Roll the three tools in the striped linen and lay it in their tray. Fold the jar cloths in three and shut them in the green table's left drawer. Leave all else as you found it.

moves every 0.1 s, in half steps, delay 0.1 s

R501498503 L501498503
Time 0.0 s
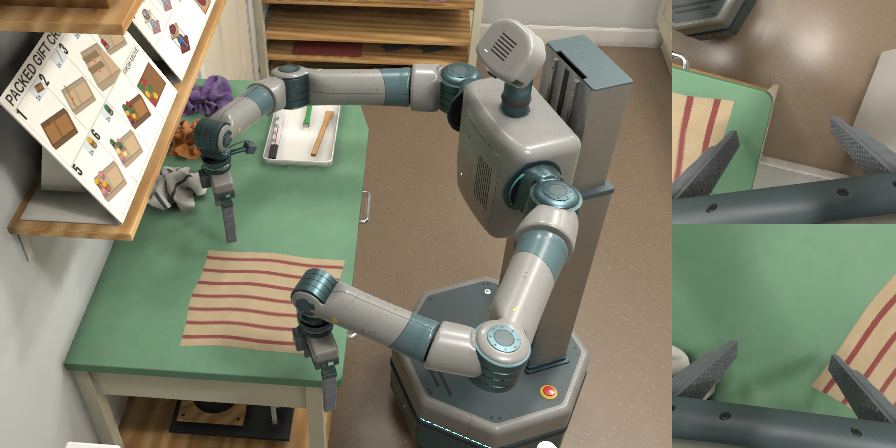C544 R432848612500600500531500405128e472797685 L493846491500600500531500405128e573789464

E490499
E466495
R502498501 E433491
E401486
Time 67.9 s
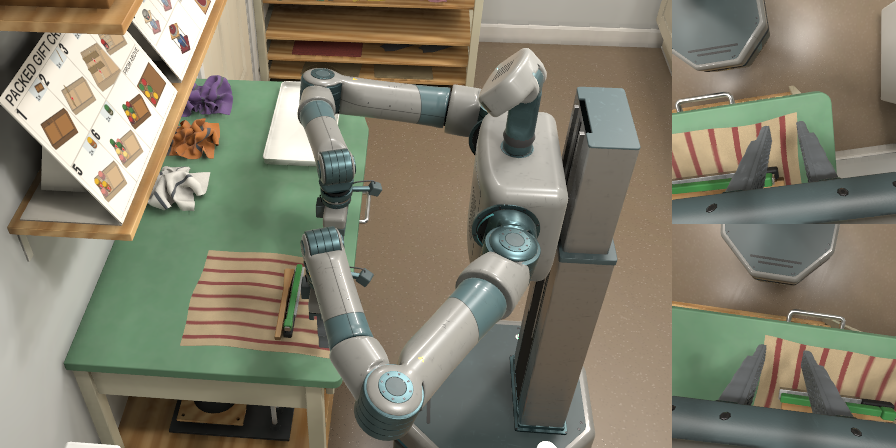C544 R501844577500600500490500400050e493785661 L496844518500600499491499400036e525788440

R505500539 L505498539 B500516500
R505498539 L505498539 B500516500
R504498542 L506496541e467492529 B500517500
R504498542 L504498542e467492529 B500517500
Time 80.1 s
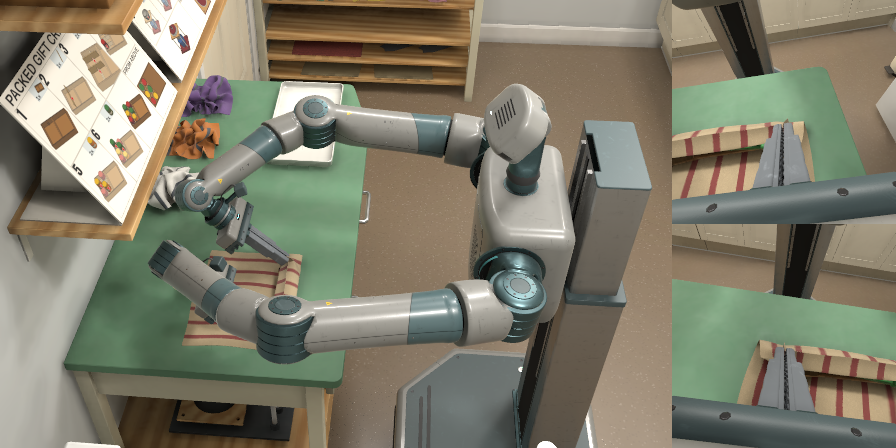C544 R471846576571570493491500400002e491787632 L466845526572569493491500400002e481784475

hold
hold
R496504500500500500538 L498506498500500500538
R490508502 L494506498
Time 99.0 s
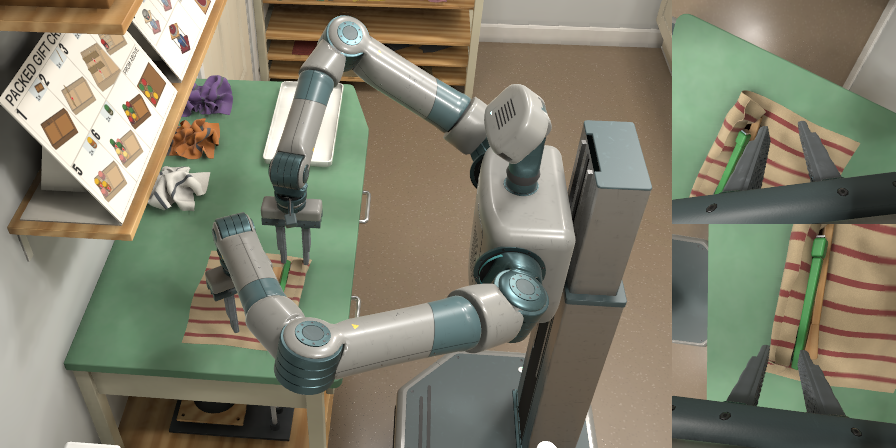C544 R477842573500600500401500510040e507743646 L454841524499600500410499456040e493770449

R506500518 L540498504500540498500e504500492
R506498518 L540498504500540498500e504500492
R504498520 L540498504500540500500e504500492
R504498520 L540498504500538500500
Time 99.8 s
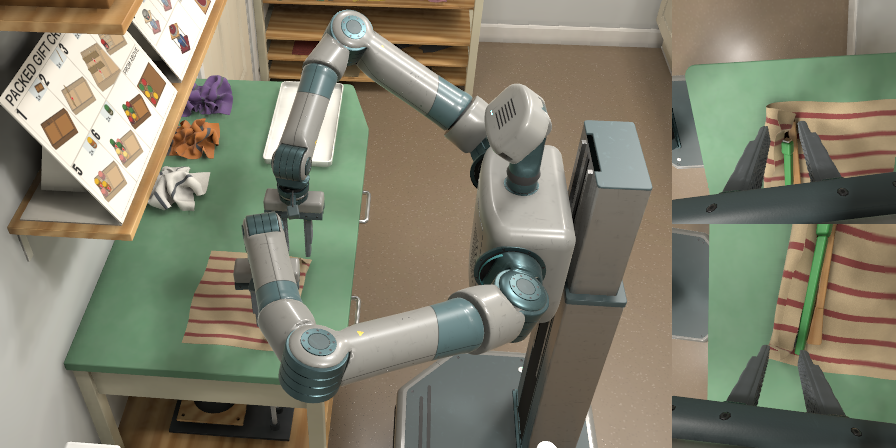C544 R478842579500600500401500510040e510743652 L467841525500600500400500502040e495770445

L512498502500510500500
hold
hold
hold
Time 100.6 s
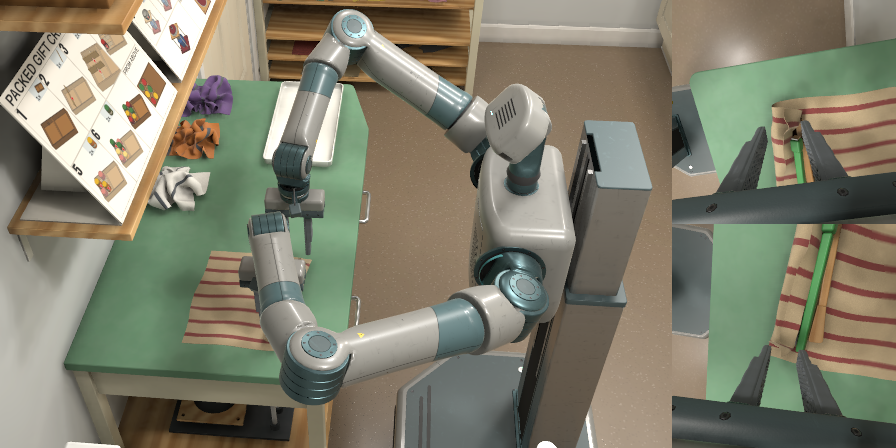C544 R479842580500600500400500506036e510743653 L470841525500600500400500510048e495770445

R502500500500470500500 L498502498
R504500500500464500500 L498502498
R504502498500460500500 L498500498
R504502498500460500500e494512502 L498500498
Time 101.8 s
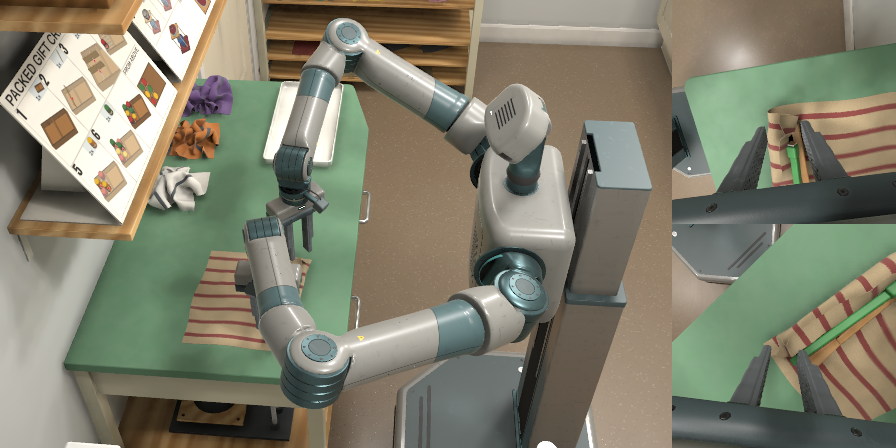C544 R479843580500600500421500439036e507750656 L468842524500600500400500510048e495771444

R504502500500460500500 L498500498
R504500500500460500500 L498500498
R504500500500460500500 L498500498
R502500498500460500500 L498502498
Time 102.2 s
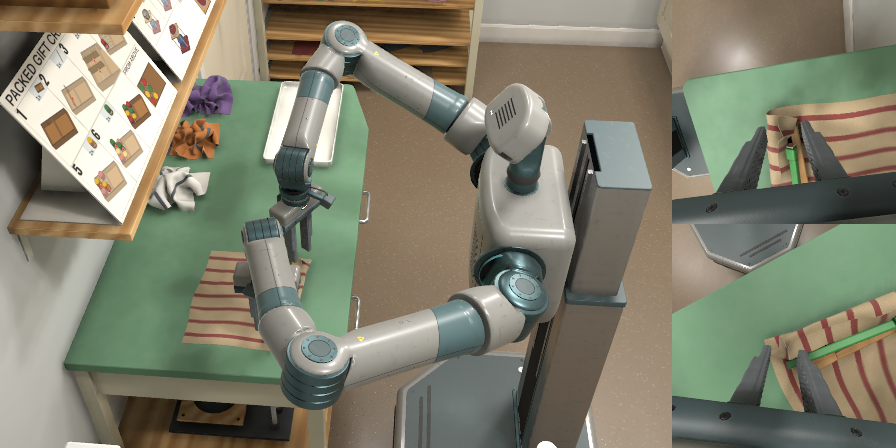C544 R479844579500600500439500421036e506752656 L467843523500600500400500510048e495771444

R502502498500458500500 L498502496
R502502500500458500500e496512502 L498502496
R504500500500460500500 L498500498
R504500500500460500500 L498500498
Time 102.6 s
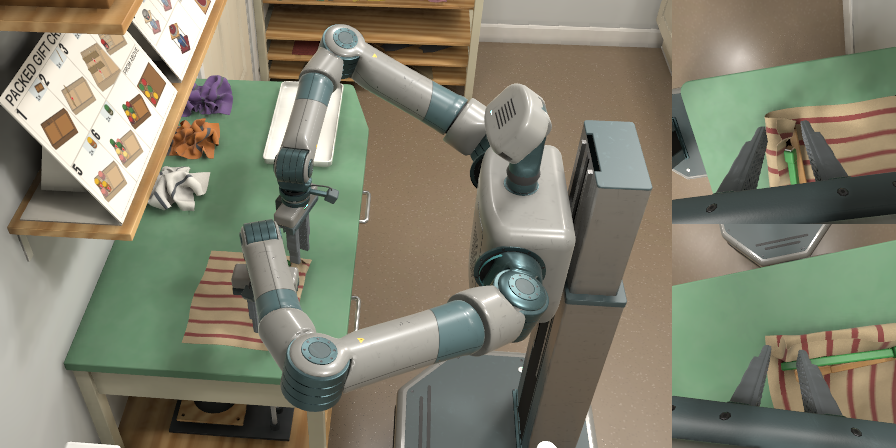C544 R479844579500600500462500408036e506755657 L466843523500600500400500510048e495772443

R504500500500460500500 L498500498
R504506500500462500500 L498506498
R504520500498472500500 L498520498
R502536500500484500500 L500534498
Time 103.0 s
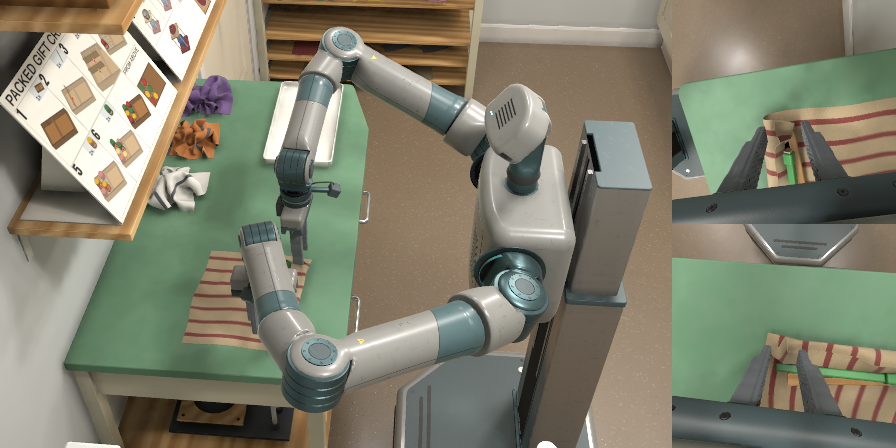C544 R480845579500600500486500401036e505757657 L466844522500600500400500510048e495773443

R502538500 L502536500
R502532500500498500500e492516494 L502530500e494512506
R502516500 L502516500
hold
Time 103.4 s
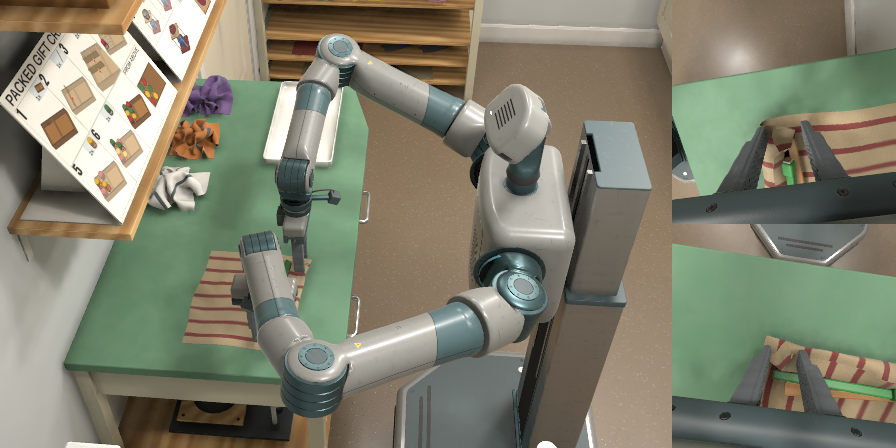C544 R480852579501600500490500400036e503761657 L465851522500600500400500510048e495776443

hold
hold
R502500500500500500497 L502498502498500500497
hold
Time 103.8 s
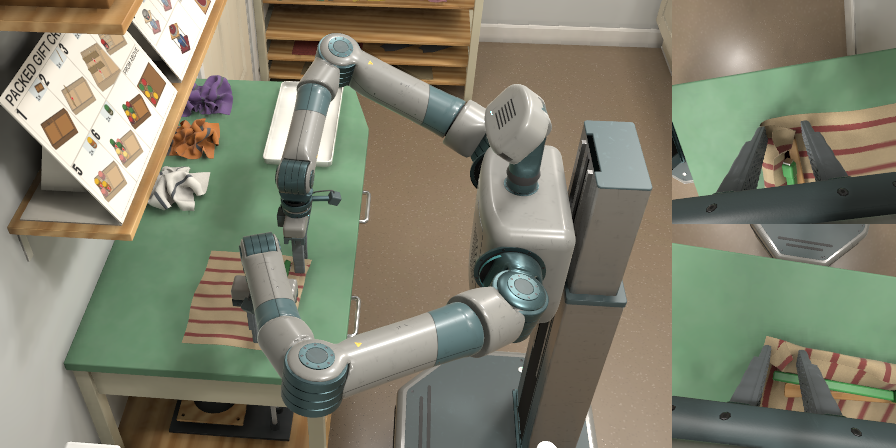C544 R480852579500600500490500400034e503761657 L465851522500600500400500510048e495776443

R502498500500500500497 L502498502500500500497
L502498500500500500497
R502498500500500502497 L502498500500500500497
L502498500500500500497
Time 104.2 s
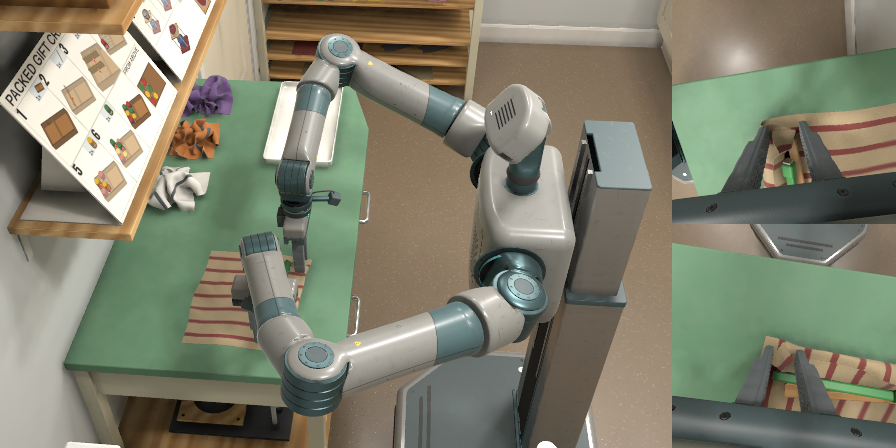C544 R480852579501600500490500400027e503761657 L465851522500600499400500510041e494775443

R502498502500500500497 L502498502500500500497
R502498502 L502498502500500500497
R502498502500500500497 L502498500500500500497
L502498500500500500497
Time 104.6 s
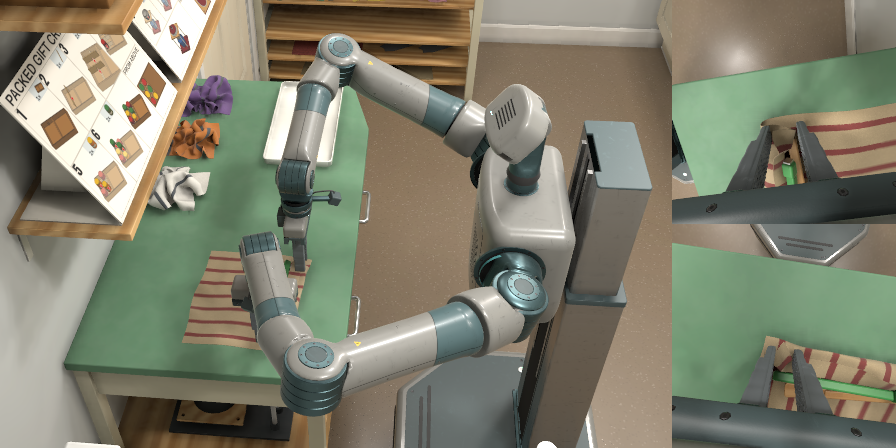C544 R480852579500600500490500400021e503761657 L465851522500600499400500510035e494776443

R502498500500500500497 L502498500500500500497
L502498502500500500497
R502498500500500500497 L502498502500500500497
L502498500500500500497
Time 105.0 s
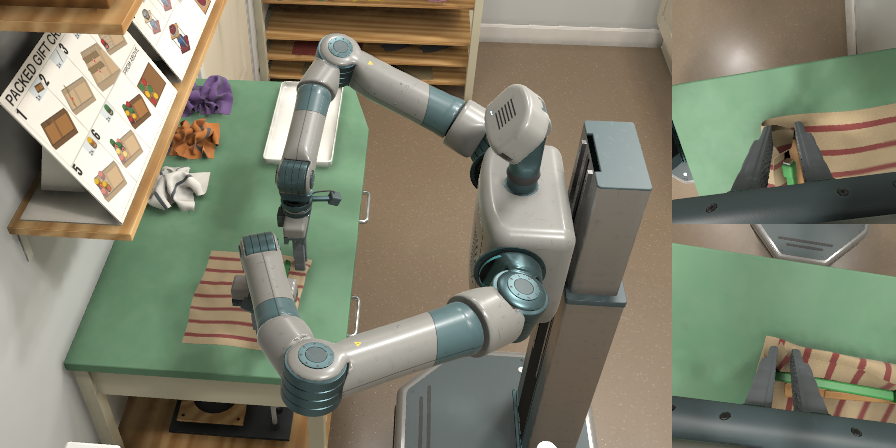C544 R480852579500600500490500400015e503761657 L465851522501600499400501510029e494776443

R502500500500500500497 L502498500500500500497
L502498500500500500497
R502498502500500500497 L502498502500500500497
R502498502 L502498502500500502497
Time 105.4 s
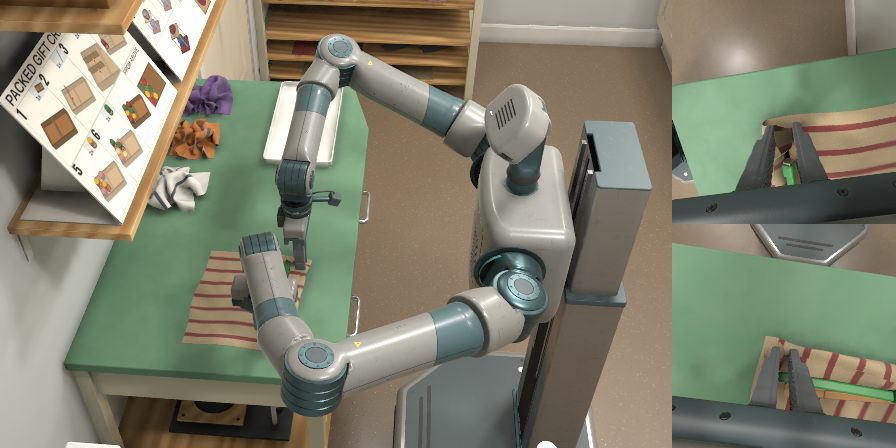C544 R480852579501600500490500400009e503761657 L465851522501600499400501510023e494776443

R502498502500500502497 L502498500500500502497
L502498500500500500497
R502498500500500500497 L502498500500500500497
L502498502500500500497
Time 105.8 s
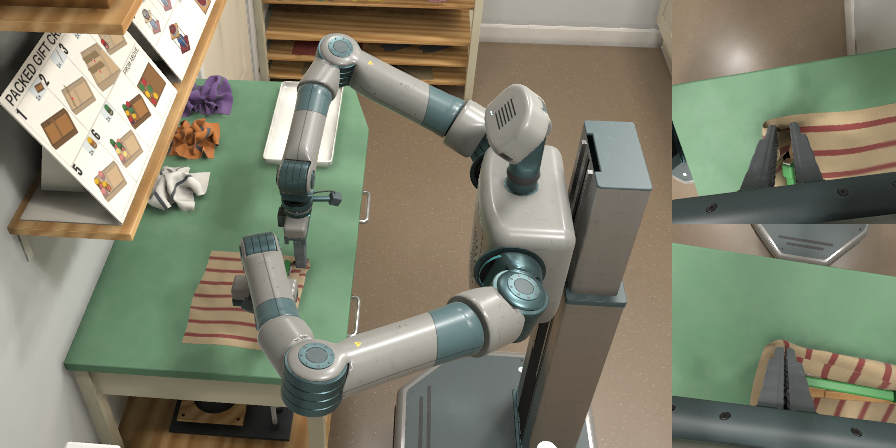C544 R480852579500600500490500400002e503761657 L465851522500600500400500510017e494776443

L502498502500500500497
R502500500498500500507 L502498500500500500497
L502498500500500500497
L502498500500500500497
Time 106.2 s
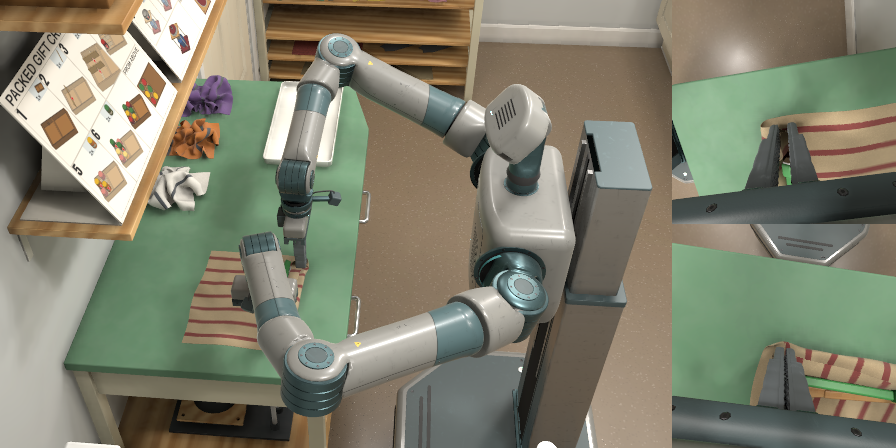C544 R480852579500600500490500400002e503761657 L465851522500600500400500510011e494776443

hold
L502498500500500500497
hold
L502498500500500500497
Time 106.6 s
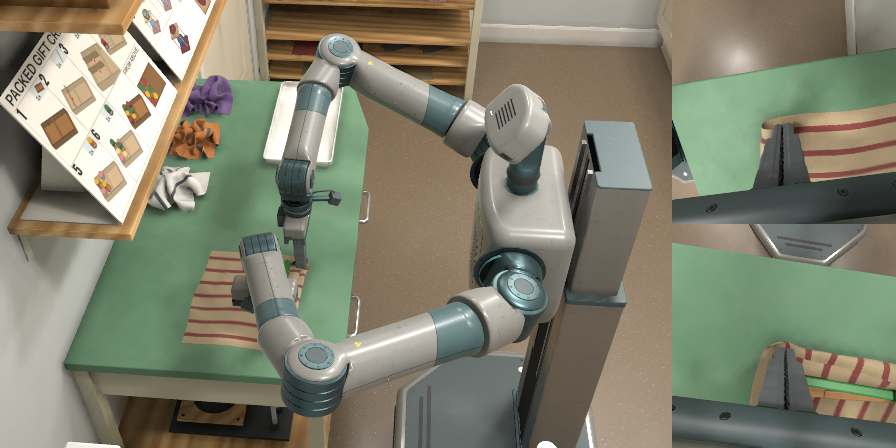C544 R480852579500600500490500400002e503761657 L465851522501600500400501510002e494776443

hold
hold
L502498502500500500507
hold
hold
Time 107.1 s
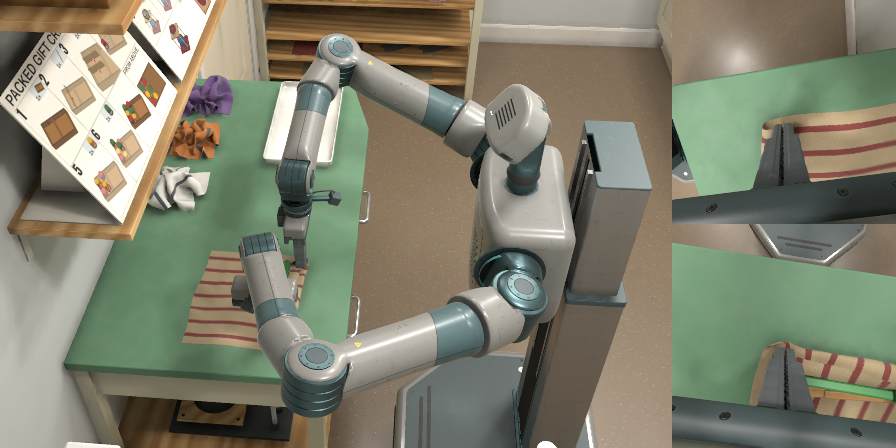C544 R480852579500600500490500400002e503761657 L465851522501600500400501510002e494776443

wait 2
R502494500500500498500 L502496500
R500490500500500494500 L502492500498500498500
R500482500500500490500 L502484500498500494500
R498478502500500488500 L504480502498500492500
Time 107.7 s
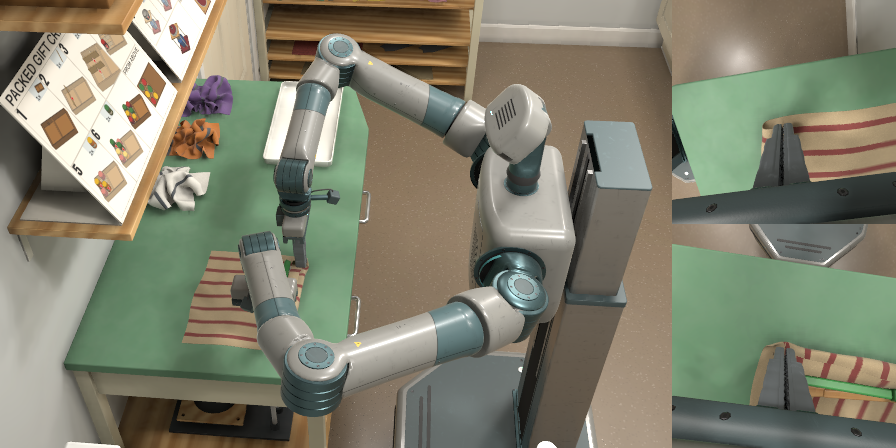C544 R480851579503600500490500400002e503761657 L466850522501600499401502510002e494776443

R496472500498500482500 L502476500498500488500
R494470500498500478500 L502476500498500484500
R488474500496500472500 L496476502498500480500
R484480502496500472500 L494482502498500478500
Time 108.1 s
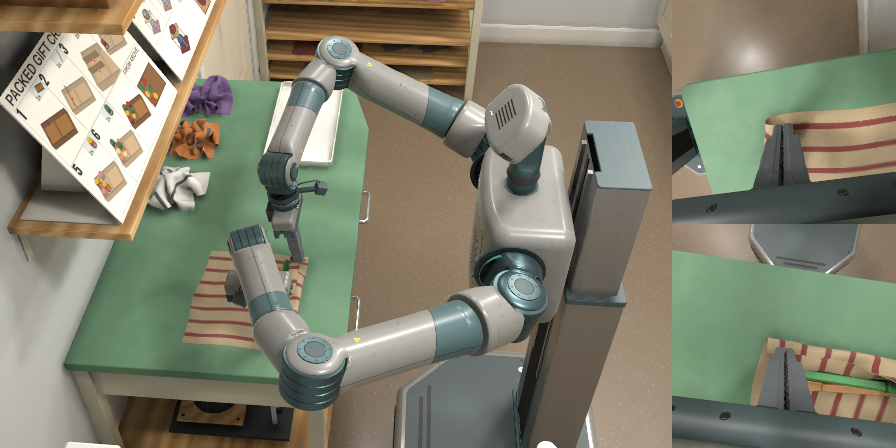C544 R479846578514599499490500400002e503762656 L465846522510600498401510510002e494774445

R480484502496500470500 L490486504496500478500
R478486502498500470500 L490488502496500476500
R478490502498500470500 L488492504496500476500
R478494502498500470500e477532456 L488496502498498476500
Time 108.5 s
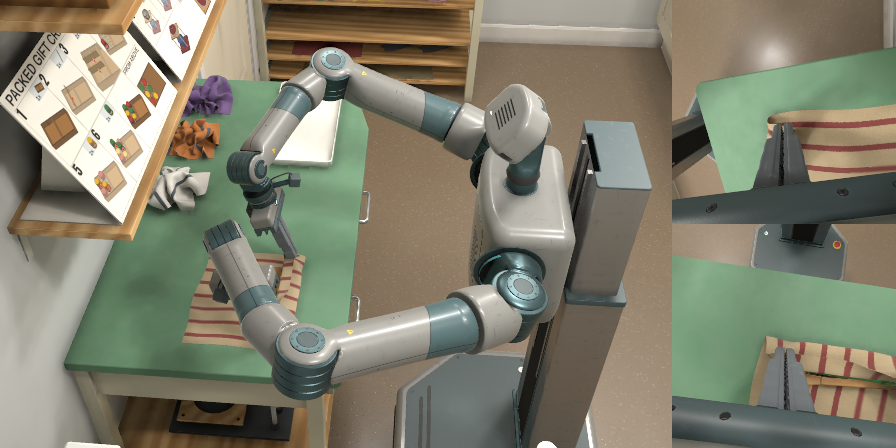C544 R475844579533594496490500400002e499767652 L463844522525597497404525510002e491775451

R478500504498500472500 L488502502498498478500
R478504504498500472500 L486506502498500478500
R478506502498500472500 L486510502496500478500
R476508504496500472500 L486510502496500478500
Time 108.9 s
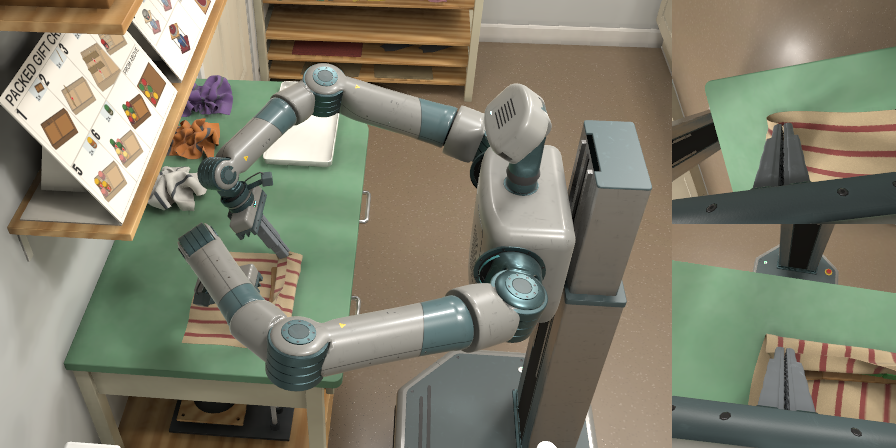C544 R470844579550586495490500401002e495773645 L461845522539592496408539509002e487778457

R478508504498498474500 L488508502496500482500
R484506502498498478500 L490508502498500484500e486516540
R490502502500500484500 L494506502498500488500e488510536
R494502502500500488500 L496504502498500490500e492500532
